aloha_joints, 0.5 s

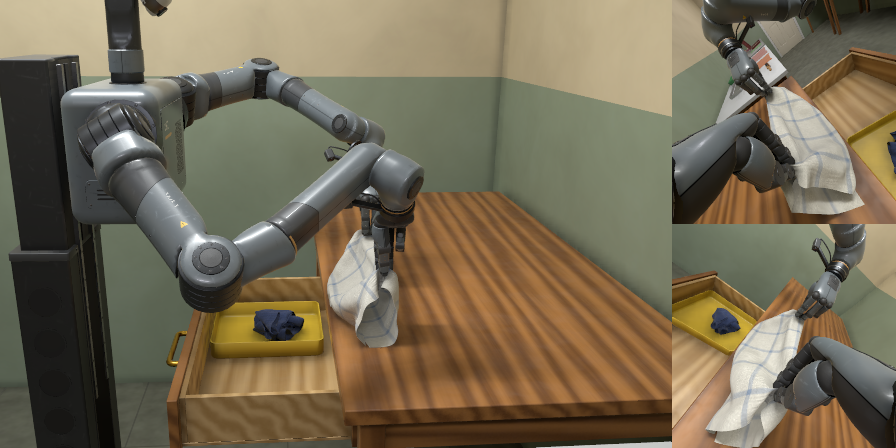R joints 33 43 -23 109 81 -86 -38, 535 -127 938, 0 -1 -100, 8 100 -1, 0, tips 16 37 123, 24 49 125, 6 48 123, -14 43 56. L joints 80 73 -86 113 117 -43 -41, 529 119 937, 1 0 -100, -12 99 0, 0, tips 16 -36 123, 24 -49 125, 6 -46 124, -14 -43 56. Torso joints 646. Base. Camera 382 -1313 1376, 5 96 -29, 100 -5 1
[1.402, 1.276, -1.493, 1.966, 2.040, -0.753, -0.710, 0.00, 0.016, -0.036, 0.123, 0.024, -0.049, 0.125, 0.006, -0.046, 0.124, -0.014, -0.043, 0.056, 0.571, 0.750, -0.395, 1.899, 1.415, -1.507, -0.662, 0.00, 0.016, 0.037, 0.123, 0.024, 0.049, 0.125, 0.006, 0.048, 0.123, -0.014, 0.043, 0.056, 0.646, 0.000, 0.000, 0.000]

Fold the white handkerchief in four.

[1.324, 1.075, -1.508, 1.671, 2.025, -0.696, -0.832, 0.00, 0.021, -0.067, 0.109, 0.023, -0.033, 0.117, 0.006, -0.032, 0.115, -0.013, -0.043, 0.056, 0.651, 0.642, -0.485, 1.598, 1.323, -1.374, -0.835, 0.00, 0.021, 0.069, 0.108, 0.023, 0.033, 0.117, 0.006, 0.036, 0.116, -0.013, 0.043, 0.056, 0.647, 0.000, 0.000, 0.000]
